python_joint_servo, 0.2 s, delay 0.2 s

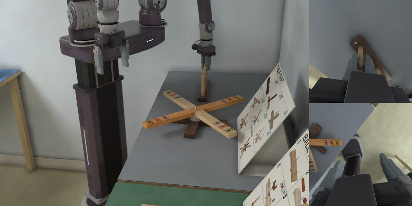R joints 15 0 16 135 0 28 -10, 290 -251 337, 0 0 -100, -10 -99 0, 94. L joints 74 26 65 79 0 9 0, 144 486 103, 0 0 -100, 97 -26 0, 20. Torso joints 860. Base. Camera 1244 -1006 739, -65 64 -41, 72 70 -4
right.servo_j([0.269, 0.007, 0.287, 2.361, 0.002, 0.482, -0.167])
right.gripper.move(0.094)
left.servo_j([1.296, 0.453, 1.139, 1.380, 0.006, 0.166, 0.009])
left.gripper.move(0.020)
torso.move(0.860)
base.move(0.000, 0.000, 0.000)

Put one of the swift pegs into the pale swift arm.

left.servo_j([1.285, 0.323, 1.155, 1.433, 0.005, 0.225, 0.012])
left.gripper.move(0.000)
